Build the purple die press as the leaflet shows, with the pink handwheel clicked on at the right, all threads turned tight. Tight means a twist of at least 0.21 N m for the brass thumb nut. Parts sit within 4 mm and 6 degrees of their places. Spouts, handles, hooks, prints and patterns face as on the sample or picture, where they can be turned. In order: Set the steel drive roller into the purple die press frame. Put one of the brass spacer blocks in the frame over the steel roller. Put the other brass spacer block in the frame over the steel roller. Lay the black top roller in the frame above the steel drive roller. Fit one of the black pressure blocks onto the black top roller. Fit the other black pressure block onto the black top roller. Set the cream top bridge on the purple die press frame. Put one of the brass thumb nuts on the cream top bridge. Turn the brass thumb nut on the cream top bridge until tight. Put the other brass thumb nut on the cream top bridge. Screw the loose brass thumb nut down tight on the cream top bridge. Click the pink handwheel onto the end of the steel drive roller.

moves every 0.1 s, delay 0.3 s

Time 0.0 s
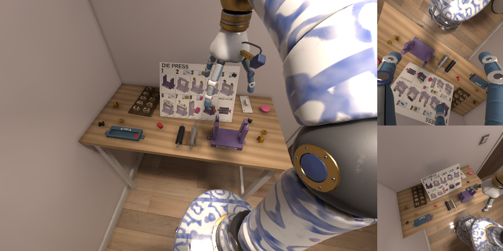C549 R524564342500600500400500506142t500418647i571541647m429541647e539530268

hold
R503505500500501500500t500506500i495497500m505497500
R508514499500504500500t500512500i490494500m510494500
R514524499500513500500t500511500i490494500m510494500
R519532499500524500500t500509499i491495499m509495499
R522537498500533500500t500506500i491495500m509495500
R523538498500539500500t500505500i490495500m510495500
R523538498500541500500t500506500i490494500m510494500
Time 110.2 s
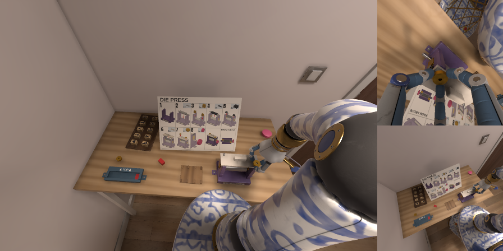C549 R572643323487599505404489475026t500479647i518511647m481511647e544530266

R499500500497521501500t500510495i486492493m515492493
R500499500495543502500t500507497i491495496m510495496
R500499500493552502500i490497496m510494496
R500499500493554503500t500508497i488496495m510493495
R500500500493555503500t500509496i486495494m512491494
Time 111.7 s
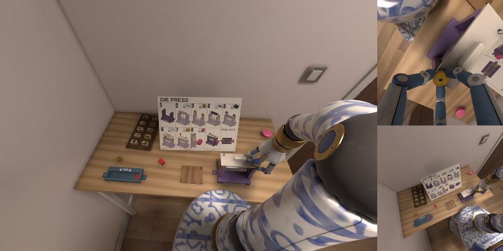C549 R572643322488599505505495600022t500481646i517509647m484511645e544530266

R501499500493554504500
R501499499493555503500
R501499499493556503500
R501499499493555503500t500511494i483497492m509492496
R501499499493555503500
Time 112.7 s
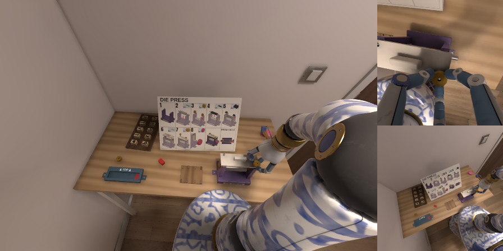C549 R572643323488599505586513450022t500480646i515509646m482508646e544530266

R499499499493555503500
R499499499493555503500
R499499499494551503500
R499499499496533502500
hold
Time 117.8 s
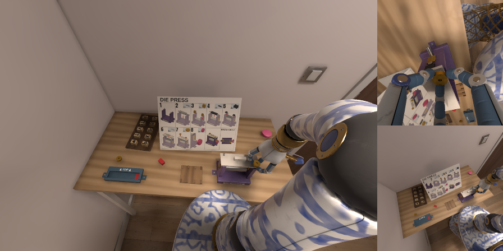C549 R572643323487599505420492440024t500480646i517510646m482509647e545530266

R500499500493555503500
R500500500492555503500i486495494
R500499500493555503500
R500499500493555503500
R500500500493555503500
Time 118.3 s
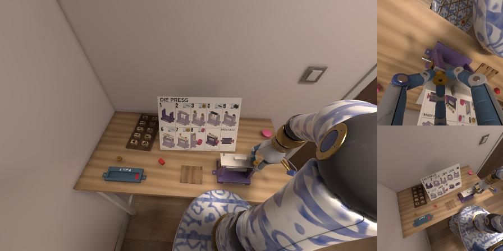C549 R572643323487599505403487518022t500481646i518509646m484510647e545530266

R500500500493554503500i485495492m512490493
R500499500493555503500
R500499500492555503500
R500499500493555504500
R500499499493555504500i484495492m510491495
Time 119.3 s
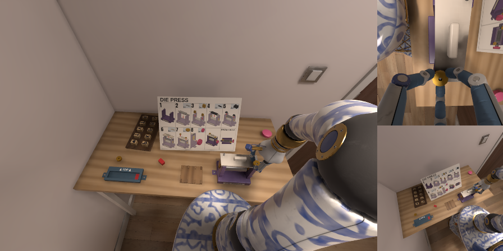C549 R572643323488599505561504579022t500481646i518509647m484510646e544530266

R500499499493555503500
R500499499493555504500
R500499499493555503500
R500499499493555503500
R500499499494555503500
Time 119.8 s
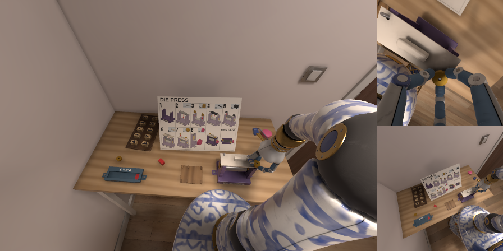C549 R572643323488599505599513489022t500480647i517509646m484509646e544530266

R500499499494555503500
R500499499493555503500t500512494i486497494
R500499500493555503500
R500499500493556503500
R499499499493551503500i488495495
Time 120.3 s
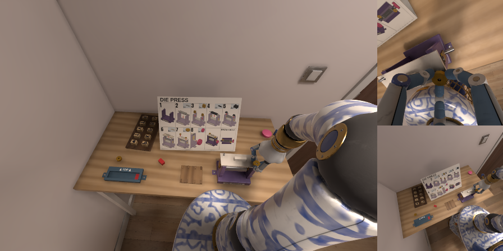C549 R572643323487599505542510410022t500480647i516509645m483508646e545530266

R499499499496532502500m514492493
hold
R499499500500502500500
hold
hold
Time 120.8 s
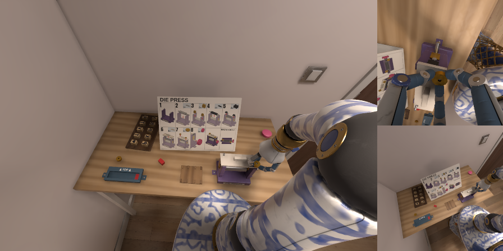C549 R572644322487599505464500407022t500481646i516510645m482509647e545530266

Rt500508497i491496496m510493495
Rt500503499i497498499m504498499
Rt500499500i501500500m499500500
Ri501501500m499501500
Rt500499500i501501500m498501500
R500500500t500498500i501501500
Rt500497500i502502500m497502500
Rt500498499
hold
Rt500499500i501500500m499501499
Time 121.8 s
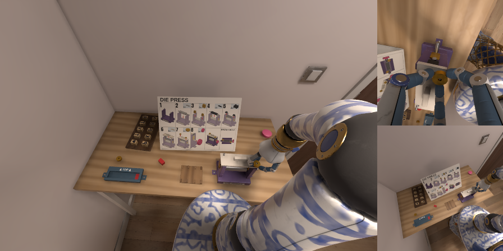C549 R572643323487599505464500407028t500478647i518511646m480510648e545530266

R500500500500496500500i501500500m500501499
R500500500503478499500
R500499500506458498500i501500501
R500497499507447497500
R500496500507445497500
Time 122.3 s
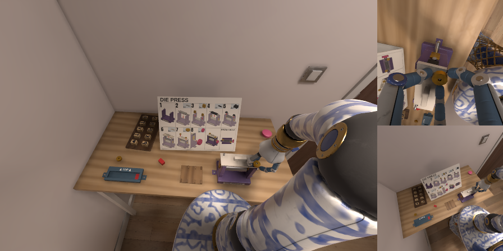C549 R572643323487599505470500405033t500476646i520512646m478512647e545530267

R500498500507445497500
R500499500507446497500
R500500500507445498500
R500500500507445498500
R501500500507446497500
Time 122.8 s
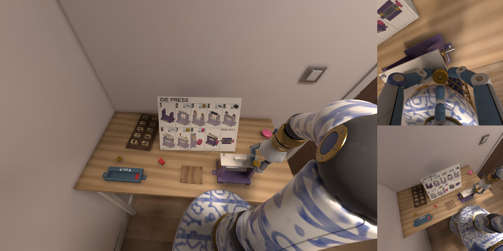C549 R572642322488599505561512422034t500475646i521512647m478513647e544530266

R500500500507445497500
R500500500507445497500
R500500500507446498500
R500499500507445498500
R500499500507445497500
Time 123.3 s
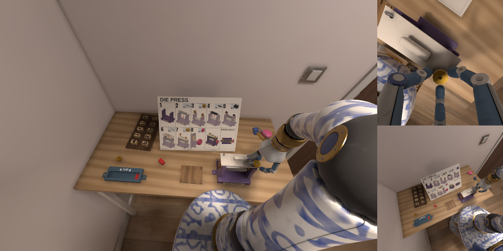C549 R572642323488599505599512512034t500475646i521512647m478513647e544530266

R500500500507446497500
R500500500507445497500
R500500500507445498500
R500500500507445498500
R500500500507446497500
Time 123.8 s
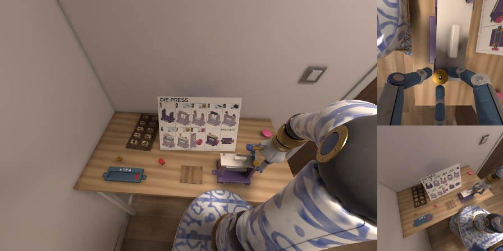C549 R572642323487599505542501591034t500475646i521512647m478513647e544530265

R500500500507446497500
R500500500507445497500
R500500500507445497500
R500500500507445497500
R500500500507445497500t500502500i497498499m502499500
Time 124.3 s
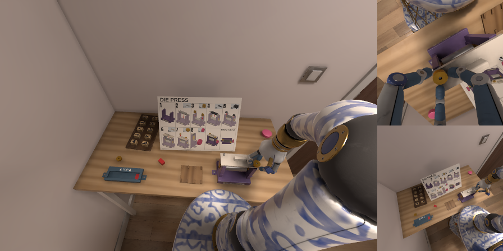C549 R572642323487599505445489583034t500475646i521512647m478513647e544530266

R500501500507446497500t500504500i495497499m504498500
R500503500507445497500t500504500i495497500m504498500
R500503500507445498500t500504500i496498500m504498500
R501501500507449498500t500504500i501500500m504497500
R500500500505468498500t500501500i498499499m501499500
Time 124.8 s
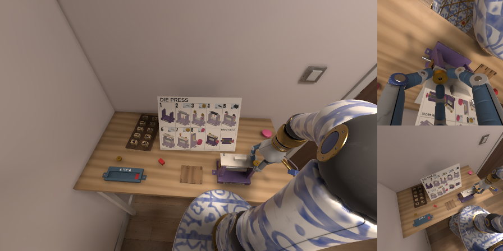C549 R572643323487599505401488495028t500478646i518510646m480511647e544530266

R499500500501492499500t500504498i493496497m507497497
R499500500497520501500t500508496i488493495m512494494
R500500500494543502500i490494496m511495495
R500499500493553503500i489496495m510494495
R500499500493554503500t500508496i488495494m511492494
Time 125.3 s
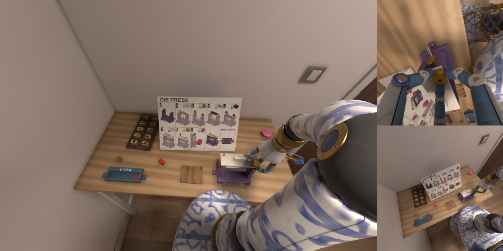C549 R572643323487599505417492444024t500480647i517509646m482510647e545530266

R500499500493555503500t500509496i486495493m512491493
R500499500493556502500t500509496i485494493m513491493
R500499500493555503500i485495493
R501499500493555503500m512491493
R501499500493555503500
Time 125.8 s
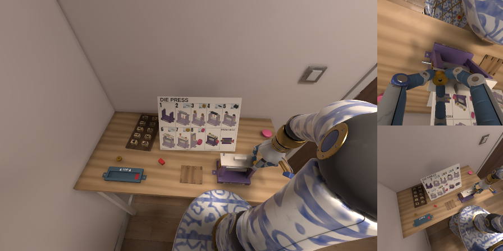C549 R572644322487599505409486538022t500481646i517508647m483511646e545530266

R500499500493555503500i484495492m511490494
R501499500493555503500
R501499500493554503500
R501499500493555503500
R501499500493555504500i483496492m510491495
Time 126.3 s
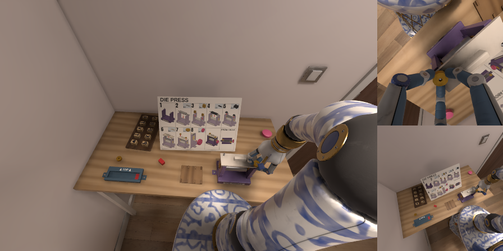C549 R572644322488599506485493599022t500481646i517508647m484510645e545530266

R501499499493554504500
R501499499493555503500
R501499499493555503500
R501499499493555503500t500511495m509491495
R501499499493555504500
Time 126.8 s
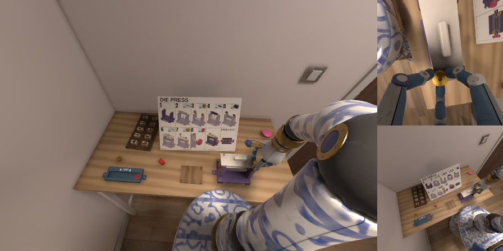C549 R572644323488599505576506565022t500480646i517508647m484510645e545530266

R500499499493555504500
R500499499493555503500
R500499499493555503500
R500499499493554503500
R500499499493554503500
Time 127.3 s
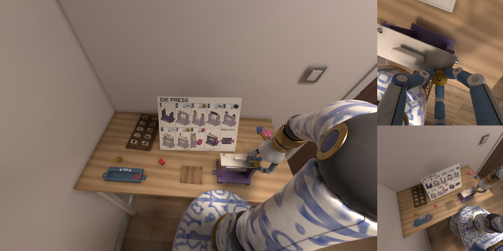C549 R572644323488599505594513469022t500480647i516508646m483509645e545530266

R499499499493555503500
R499499499493555503500
R499499499493555503500
R499499499493551503500i487495494m513493494
R499499500496533502500
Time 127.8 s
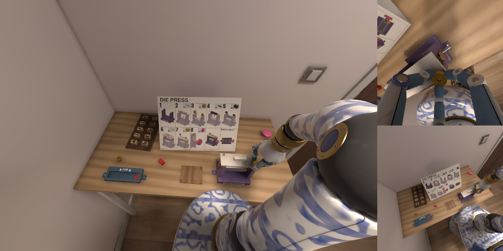C549 R572644323488599505522508403022t500480646i515509646m481508646e545530266

R499499500
hold
hold
Rt500505498i493497497m507496497
Rt500499500i499500500m501500500
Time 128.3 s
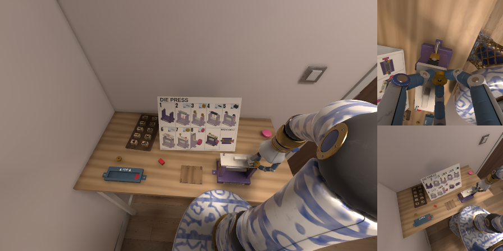C549 R572644323488599505464500407024t500480646i516509646m481510647e545530266

Ri501500500m499500500
Rt500499500i501501500m498501500
Rt500499500i501501500
Rt500498500i502502500m498501500
Rt500497500
hold
Rt500499500i502501500m499501500
Ri502501500
R500500500501488500500i502501500m500501500
R500500500504467499500
R500499500507451498500t500499500
R500497500507446497500i501500500
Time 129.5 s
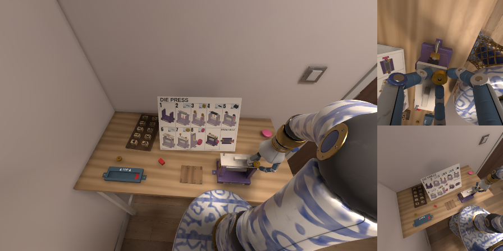C549 R572643323488599505464500407032t500476647i520512646m478512647e545530266

R500496500507445497500
R500498500507445497500
R500500500507445497500
R500500500507446498500
R500500500507445498500
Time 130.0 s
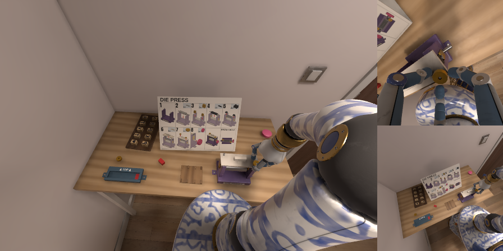C549 R572643323487599505544510411034t500475647i521512646m478512647e544530266

R501500500507445498500
R500500500507446497500
R500500500507445497500
R500500500507445498500
R500500500507445498500
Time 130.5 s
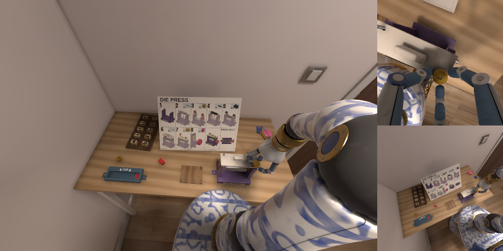C549 R572643323487599505599513492034t500475647i522512646m478512647e545530266

R500500500507446497500
R500500500508445497500
R500500500507446498500
R500500500507445497500
R500500500507445497500
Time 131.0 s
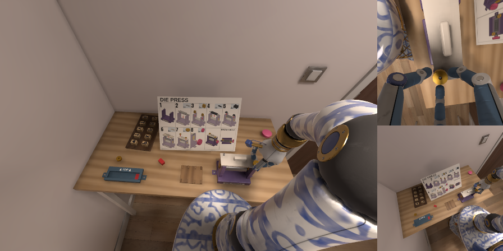C549 R572643323487599505559503581034t500475647i522512646m478512647e544530266

R500499500507445497500
R500499500507445497500
R500500500507445497500
R500500500507446497500
R500500500507445497500
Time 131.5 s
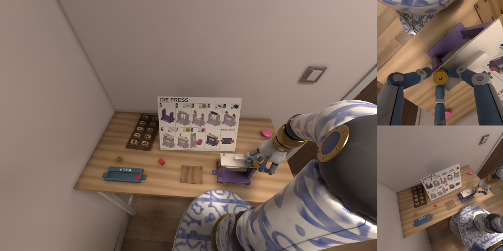C549 R572643323487599505473491596034t500475647i522512646m478512647e545530266

R500501500507445497500t500505500i496498500m506497499
R500503500507445497500
R500503500507446498500t500505500i496498500
R500502500507446498500t500505500i496498500m500501500
R500500500506458498500t500501499i499499499m502500499
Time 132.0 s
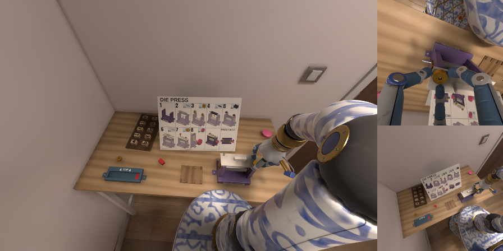C549 R572643323487599505402487515032t500476647i521512646m479512647e545530266

R500500500503479498500t500505498i495496497m508496497
R500500500499506500500t500508496i490494495m513493494
R500500500495533502500i492495496m511494495
R500500500494550502500i491496496
R500499500493555502500m510493495
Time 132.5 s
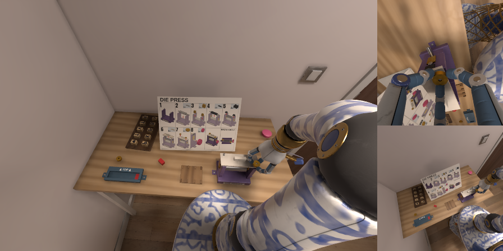C549 R572644323487599505420492441025t500480647i517511646m481510647e545530266

R500499500493555503500t500508496i489496495m511491494
R500500500493554503500t500509496i487496494m512490493
R500499500493554503500i486495494
R500499500493555503500t500509496
R500499500493556503500
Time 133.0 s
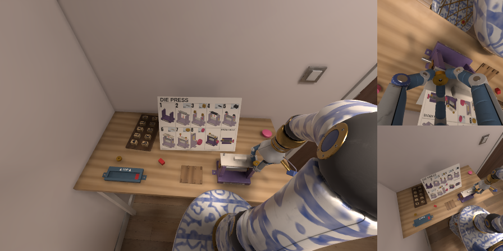C549 R572644323487599505403487519023t500481646i518509646m484511646e545530266

R500499500493555503500i485496493m511490494
R500499500493554504500
R501499500493555504500
R501499500493555503500
R500499500492555503500
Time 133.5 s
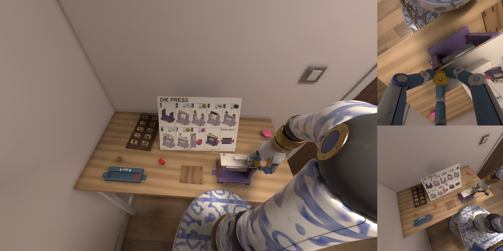C549 R572644323488599505465491593022t500481646i518509647m484510645e545530266

R500499500493554503500m509491495
R501499500493555503500
R501499499493555503500
R501499499493554504500
R500499499493554503500
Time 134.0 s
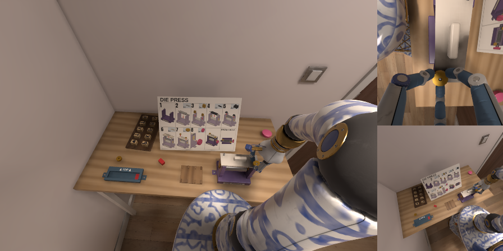C549 R572644323488599505561503579022t500480646i518509646m484509645e545530266

R500499499493555503500t500511495i484498493m508491496
R500499499493555503500
R500500499493555503500
R500499499493555503500
R500499499493555503500
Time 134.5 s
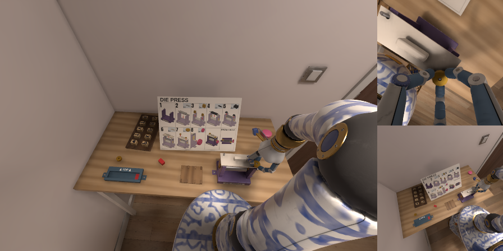C549 R572644323488599505599513490022t500480646i517508646m484509645e545530266

R500500499493555503500i485501494m509489495
R500500499493555503500i484502494m508486494
R500500500495543502500i486499494m505484495
R500500500497522501500
hold
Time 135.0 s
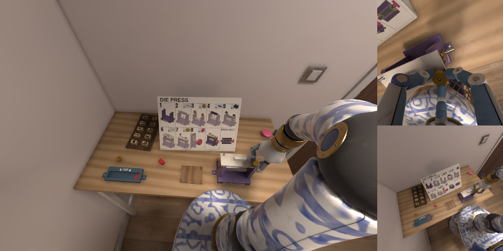C549 R572644322487599504543509410022t500480646i516509645m486512645e545530267

Ri487500495m504482494
hold
Rt500506498i494500498m504494498
Rt500501500i500499500m501500500
Rt500499500i501500500m499500500
R500500500t500498500i501501500m498500500
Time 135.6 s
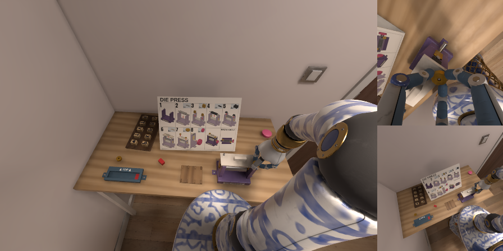C549 R572644322487599505505505400022t500479647i515509645m487513646e545530267

Rt500498500i501502500m497500500
Rt500498500i501502500m496500500
hold
hold
Ri502501500m497499500
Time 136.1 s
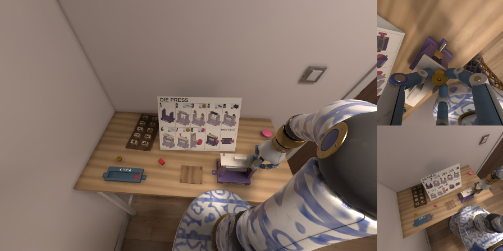C549 R572644322487599504505505400027t500476647i518509645m486516646e545530267

Ri502502501m496498501
R500499500501490498500i502502501
R499499500502472495500m498498501
R499499500502459493500m499499500
R499499501501455492500
R499499501500464494500
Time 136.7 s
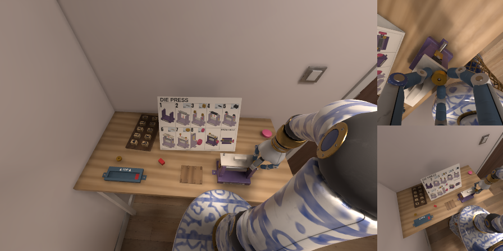C549 R572644322488599504510506401032t500475647i520512646m480514647e545530266

R500500500500483497500m499500500
Ri501500500
R500500500500500500500
Rt500506500i496498501m505497500
Ri496498501m505497500
